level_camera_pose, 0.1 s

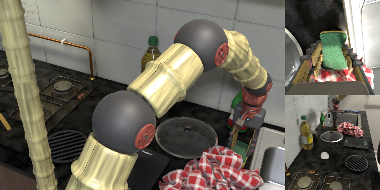R 364 816 849, 0 100 0, 82 0 -58, 47. Camera 856, 1 57 82, 100 -2 0
R591704462500600500582500442047

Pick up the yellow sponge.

R593698464501600500582500442045
